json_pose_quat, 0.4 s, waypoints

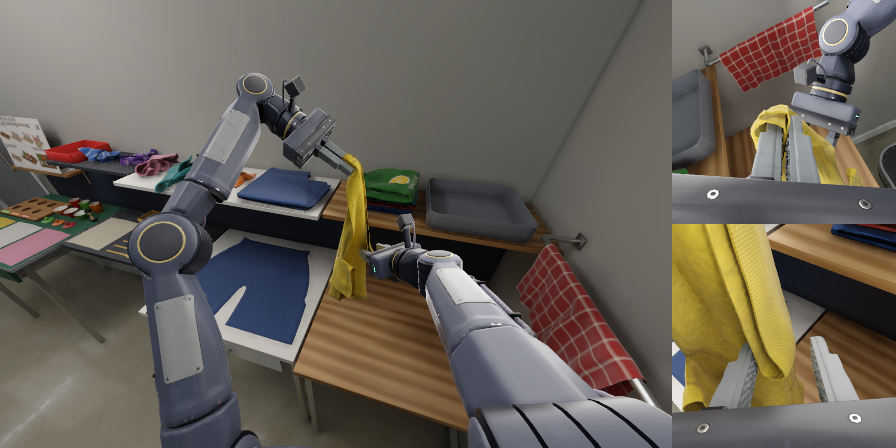R 519 77 1214, 66 59 -47, 67 -74 0, 41. L 501 140 1435, -7 -87 -49, -86 30 -41, 3. Base. Head 17 36. Camera 57 28 1624, 78 24 -58, 30 -95 0
{"right": {"position": [0.519, 0.077, 1.214], "rotation": [0.185, -0.800, -0.307, -0.480], "gripper": 0.041}, "left": {"position": [0.501, 0.140, 1.435], "rotation": [0.276, 0.413, -0.759, 0.421], "gripper": 0.003}, "base": [0.000, 0.000, 0.000], "head": [0.302, 0.620]}

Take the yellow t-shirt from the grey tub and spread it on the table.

{"right": {"position": [0.518, 0.077, 1.215], "rotation": [0.185, -0.800, -0.307, -0.481], "gripper": 0.040}, "left": {"position": [0.500, 0.139, 1.436], "gripper": 0.004}, "head": [0.295, 0.621]}
